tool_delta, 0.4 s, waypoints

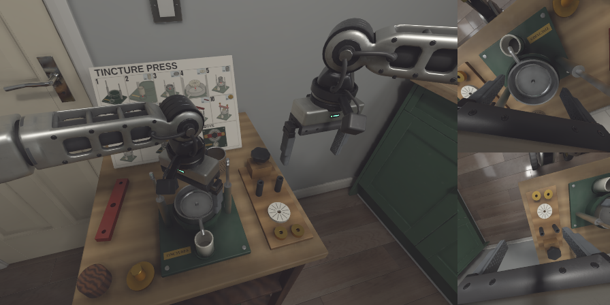R 170 312 335, 0 100 0, -97 0 -26, 107. L -77 412 301, 0 100 -1, -87 1 49, 107. Base. Camera 1316, 0 68 73, 100 0 0

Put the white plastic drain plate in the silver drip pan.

R506532593500500500478 L565561442500500500499 B500500500
